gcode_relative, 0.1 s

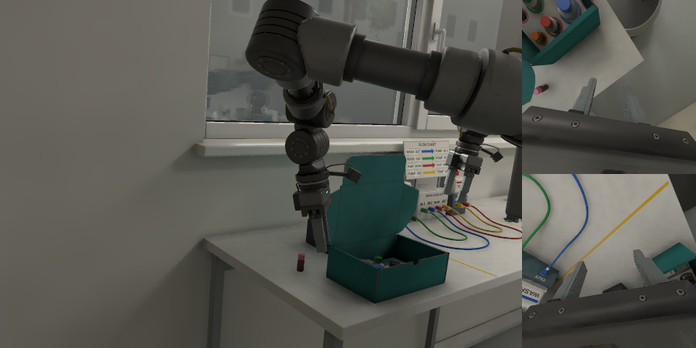R 489 -279 983, 8 13 -99, -86 52 0, 75. L 432 296 936, -17 -17 -97, -62 78 -2, 40. Base. Camera -233 972 1248, 79 -59 -18, -59 -80 7

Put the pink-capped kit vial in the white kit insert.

T2 G91 G1 X23.0 Y2.8 Z-1.5 A-1.9 B2.0 C4.6 S44.8
